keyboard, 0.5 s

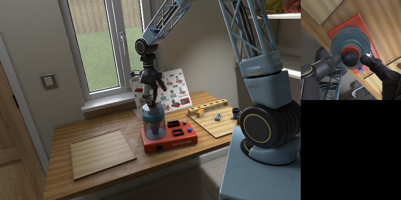R -37 426 985, -1 100 0, 38 0 93, 41, tips 0 -34 176, 30 122 160, 0 31 178, -30 123 158. Base. Camera 699, -4 40 92, 99 10 0

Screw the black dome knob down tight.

> q47 x1 index 0 1 -1
